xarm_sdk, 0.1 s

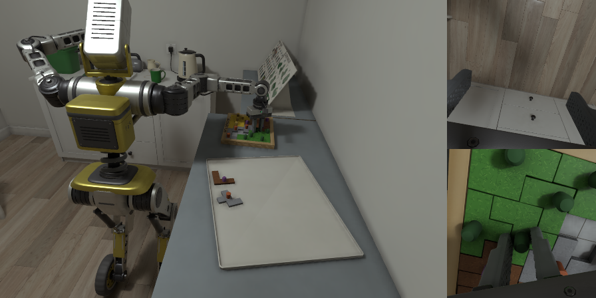R 313 -547 36, 0 0 -100, -44 90 0, 22. L 469 254 195, 0 0 -100, 0 100 0, 110. Base. Camera -833 -462 644, 84 5 -54, 9 -99 4
right.set_servo_cartesian([312.9, -546.8, 36.0, -179.9, 0.0, -154.1])
right.set_gripper_position(174)
left.set_servo_cartesian([469.1, 253.9, 194.5, -180.0, 0.0, -180.0])
left.set_gripper_position(850)
base.move(0.0, 0.0, 0.0)

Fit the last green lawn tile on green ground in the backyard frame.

right.set_servo_cartesian([312.7, -547.3, 46.3, -179.8, 0.0, -154.0])
left.set_servo_cartesian([469.2, 253.7, 194.6, -180.0, 0.0, -180.0])
base.move(-0.1, 0.0, 0.0)
